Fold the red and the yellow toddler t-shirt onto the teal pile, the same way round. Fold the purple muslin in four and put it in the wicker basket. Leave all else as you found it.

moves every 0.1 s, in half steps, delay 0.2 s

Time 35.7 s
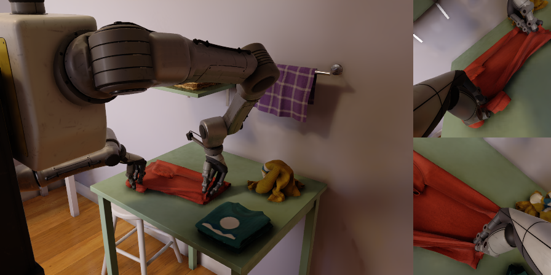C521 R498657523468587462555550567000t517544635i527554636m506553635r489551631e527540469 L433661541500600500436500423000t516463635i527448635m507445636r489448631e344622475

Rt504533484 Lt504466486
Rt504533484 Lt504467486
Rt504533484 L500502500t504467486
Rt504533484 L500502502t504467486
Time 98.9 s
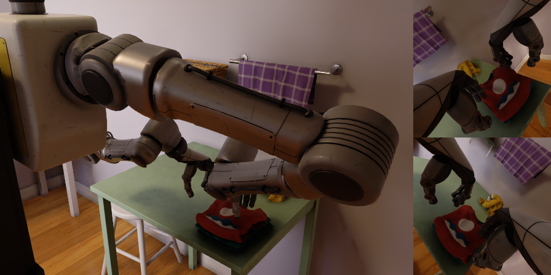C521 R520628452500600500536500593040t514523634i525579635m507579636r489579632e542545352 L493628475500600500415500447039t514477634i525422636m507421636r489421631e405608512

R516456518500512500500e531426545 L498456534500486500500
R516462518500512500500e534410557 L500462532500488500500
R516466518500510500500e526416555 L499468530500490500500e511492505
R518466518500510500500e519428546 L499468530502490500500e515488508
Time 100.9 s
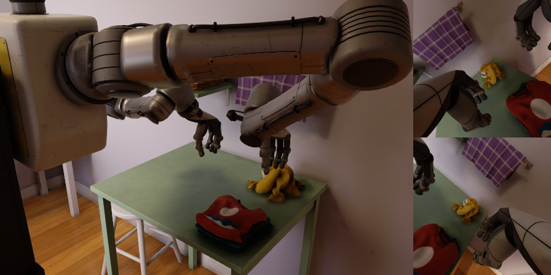C521 R544606468500600500553501585029t515528634i525573635m507572635r489573631e551512372 L500607497499600501426500433030t515472634i525427635m507426635r489426631e419580539

R572488546500490498500t500506499i500496499m500498499 L547498521500512498500
R570488549502490498500t501514497i499492498m500496499 L549498523500512498500
R568488553502490498500t500498501i500501501m500501501e510488553 L553498522500514498500
R563488557500490498500t499495501i500503501m500502501e509484567 L557496522500514498500
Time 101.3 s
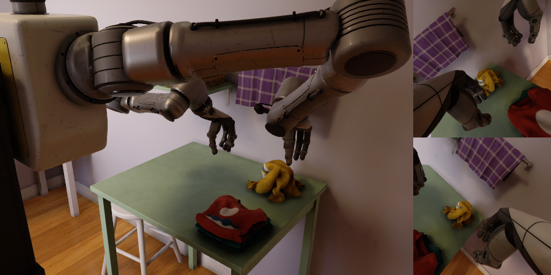C521 R560604478499600500547501588026t515530634i525572635m507571635r489572631e553510378 L511607501499600501420500440031t515473634i525426635m507426635r489426631e422576540

R559488562500490498500e508484576 L559496524500514498500
R557490564500488500500e505482584 L561496525500516498500
R555490564500488500500e500476595 L561498525500518498500
R555490564502488498500e495476599 L563498527500518498500
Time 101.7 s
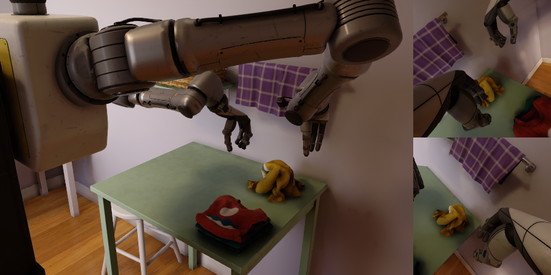C521 R575602490499600500540501592025t515530634i524572635m507572635r489572631e555507391 L523607506499600501415500448030t515473634i525426635m507426636r489426631e427570540

R555488562502488496500e493488597 L565496527500516498500
R549488557500490496500e495510579 L561498523500514498500
R535492546500492498500e502536552 L551498521500512498500
R524496532500492500500 L540496516500510498500
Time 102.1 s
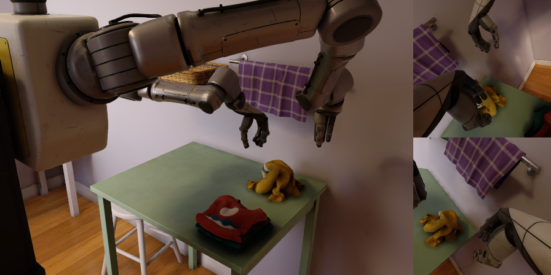C521 R588601504499600500531500595026t515530634i524572635m507572635r489572631e554502410 L538607512499600500409499459030t515473634i525426635m507426636r489426631e433564538

R514498521500494500500 L525496511500508498500
L511496505
R496496502
L496498498
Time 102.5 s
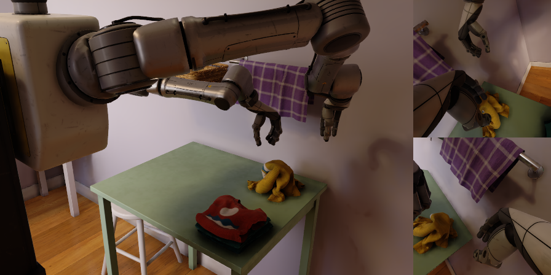C521 R595600512499600500526500597026t515530634i524572635m507572635r489572631e554508417 L547607516499600500406499466030t515473634i525426635m507426636r489426631e438560535

hold
hold
hold
R496502498 L496502500
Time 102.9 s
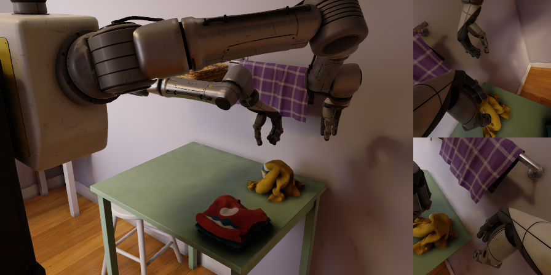C521 R595600513500600500525500597026t515530634i524572635m507572635r489572631e554508418 L548607516500600500406500467030t515473634i525426635m507426636r489426631e438560535

R494512499e499522508 L496512500e502512500
R494524499e499536508 L496524500e504526500
R494536501e501548506 L496536498e504538498
R496546500e501554506 L498544500e501544494
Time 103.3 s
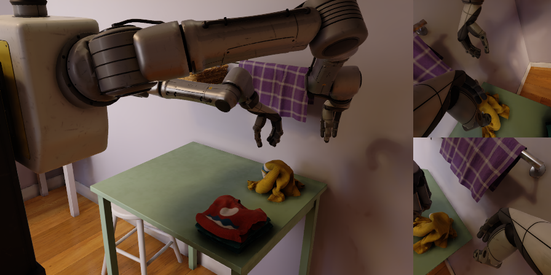C521 R595602512500600500525500597026t515530634i524572635m507572635r489572631e554509418 L548610516500600500406500467030t515473634i525426635m507426636r489426631e438561535

R496552498e501558508 L498552498e501550492
R496548498e501558508 L498550498e501548494
R496542498e501554506 L496544498e502544498
R496538498e500552504 L496538500e502542498
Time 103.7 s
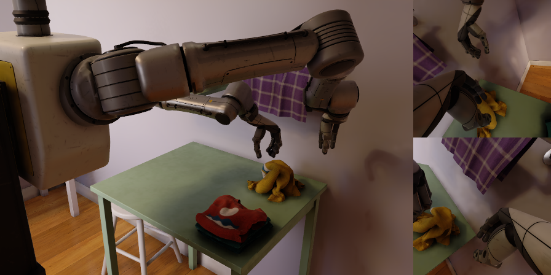C521 R595613513499600500525500597026t515530634i524572635m507572635r489572631e554519418 L548620516499600500406500467030t515473634i525426635m507426636r489426631e438571535

R496538498e500552504 L496538500e504542498
R496542498e501554506 L498542498e504544496
R496542500e501554506 L498542498e504544496
R496542500e501552506 L498542500e502544496
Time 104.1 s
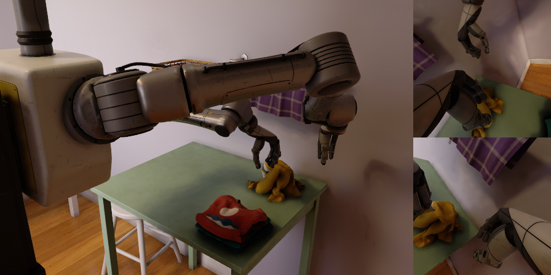C521 R595622512500600500525500597026t515530634i524572635m507572635r489572631e554528418 L548629516500600500406500467030t515473634i525426635m507426636r489426631e438580535

R494538499e501550506 L496538500e502542498
R494540499e500552504 L496542498e502544498
R496540498e500554504 L496542498e502544498
R496538498e500552504 L498538500e504542498
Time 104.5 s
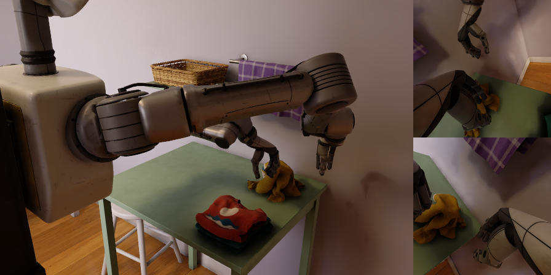C521 R595632512499600500525500597026t515530634i524572635m507572635r489572631e554538418 L548639516500600500406500467030t515473634i525426635m507426636r489426631e438590535

R496528500e500546502 L498528500e504538500
R496516500 L498516500
hold
hold
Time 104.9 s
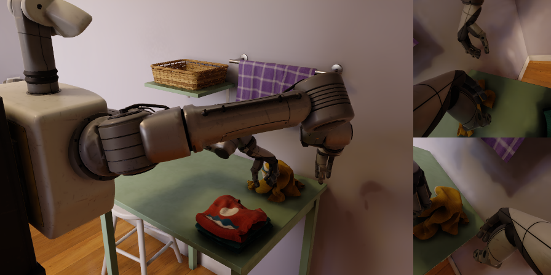C521 R595639513500600500526500597026t515530634i524572635m507572635r489572631e554547418 L548647516500600500406500467030t515473634i525426635m507426636r489426631e438599535

hold
hold
hold
L500502500500506498500
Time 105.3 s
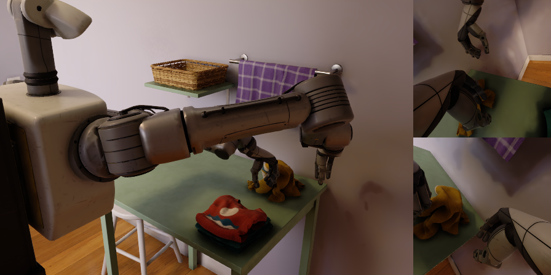C521 R595640513500600500525500597026t515530634i524572635m507572635r489572631e554548418 L548647516500600500406500467030t515473634i525426635m507426636r489426631e439599535

L506504501500514498500
L512508503500522500500
L516510502500528500500
R496498498 L518512502500530498500
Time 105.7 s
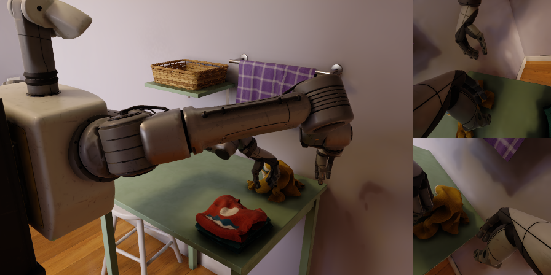C521 R595640513500600500525500597026t515530634i524572635m507572635r489572631e554548418 L549648516500600500404500471030t515473634i525426635m507426636r489426631e438599535

L517512504500530498500
L513512505500530498500
L510514503500530498500
L506520501500528500500
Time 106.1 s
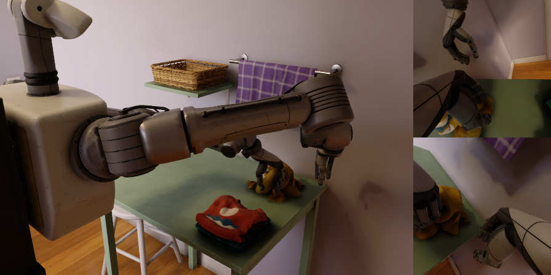C521 R595640513500600500526500597026t515530634i524572635m507572635r489572631e554548418 L554651517500600500400500495030t515473634i525426635m507426636r489426631e440597534

L506526501500524500500
L504532502500518500500
L502534502500512498500
L500528498500508498500
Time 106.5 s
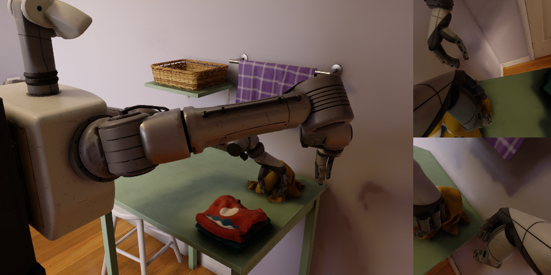C521 R595640513500600500525500597026t515530634i524572635m507572635r489572631e554548418 L556656517500600500401500515030t515473634i525426635m507426636r489426631e443596532

L498520498500504500500
hold
hold
hold
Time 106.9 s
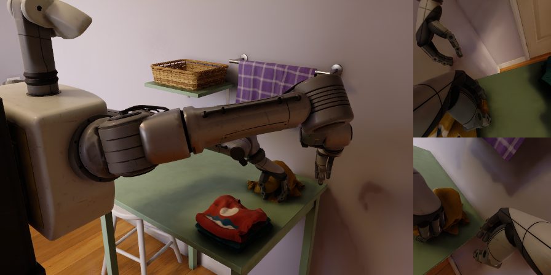C521 R595640512500600500525500597026t515530634i524572635m507572635r489572631e554548418 L557661517501600500402501520030t515473634i525426635m507427635r489427631e444598529

hold
Lt501497499i500501500m500502500r500501501
Lt501494499i500504500m500505500r500504501
Lt501495500
L494504501i500504500m500504500r500505500
Lt500498500i500504500m500504500r500505500
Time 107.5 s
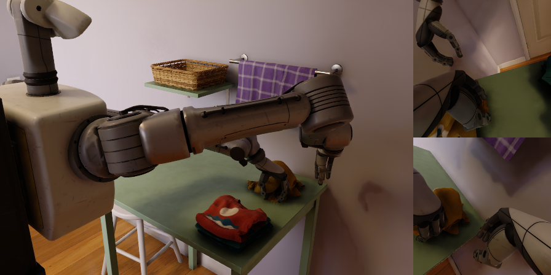C521 R595640512500600500525500597026t515530634i524572635m507572635r489572631e554548418 L557661517501600500402501520026t515470634i525428635m507429635r489429631e445598528

Lt501496500m500504500r500505500
Li500504500m500504500r500505500
Lt501496500i500504500m500504500r500505500
Lt501496500i500504500r500505500
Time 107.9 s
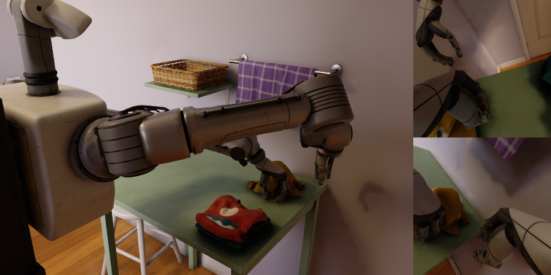C521 R595640512500600500525500597026t515530634i524572635m507572635r489572631e554548418 L557661517501600500402501520018t516467634i525432635m507433635r489435631e445598528

Li500504500m500503501r500505500
Lt501496500i500504500m500503501r500505500
Lt501496500i500504500m500503501r500505500
Li500504500m500504500r500505500
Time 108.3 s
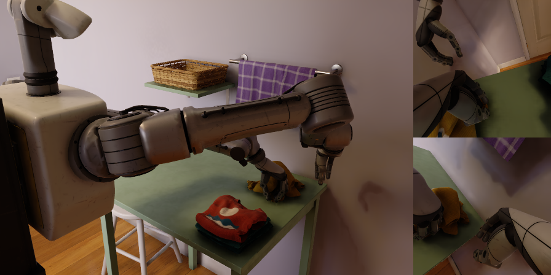C521 R595640512500600500525500597026t515530634i524572635m507572635r489572631e554548418 L557661517501600500402501520008t517461634i525437635m507438634r489442631e445598528

Lt501496500i500504500m500504500r500504500
Lt501496500i500505500m500504500
Lt501496500i500505500m500503501
Lt501495500i500505499m500504501
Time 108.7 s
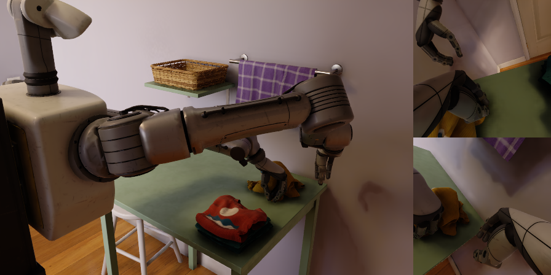C521 R595640512500600500525500597026t515530634i524572635m507572635r489572631e554548418 L557661518501600500402501520000t517458634i525442635m507443634r489448631e445598528

Lt501494500i500505499m500499501
Lt501494499i499502499m500501500
Lt502483494i497509497m499505498
Lt503473488i495515494m499508497
